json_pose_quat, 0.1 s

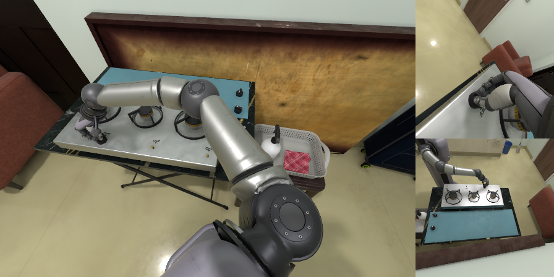R 620 39 813, -2 -1 -100, 65 76 -2, 9, tips 14 28 105, 17 50 105, 4 49 105, -10 47 103. Base. Head -40 55. Camera 107 -47 1292, 44 -37 -82, -64 -77 0
{"arm": {"position": [0.620, 0.039, 0.813], "rotation": [0.009, -0.348, -0.937, 0.008], "gripper": 0.009, "thumb": [0.014, 0.028, 0.105], "index": [0.017, 0.050, 0.105], "middle": [0.004, 0.049, 0.105], "ring": [-0.010, 0.047, 0.103]}, "base": [0.000, 0.000, 0.000], "head": [-0.698, 0.960]}

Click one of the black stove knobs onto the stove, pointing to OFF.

{"arm": {"position": [0.620, 0.039, 0.814], "gripper": 0.012, "thumb": [0.014, 0.026, 0.105], "index": [0.017, 0.053, 0.105], "middle": [0.004, 0.052, 0.105], "ring": [-0.010, 0.050, 0.103]}, "head": [-0.696, 0.960]}
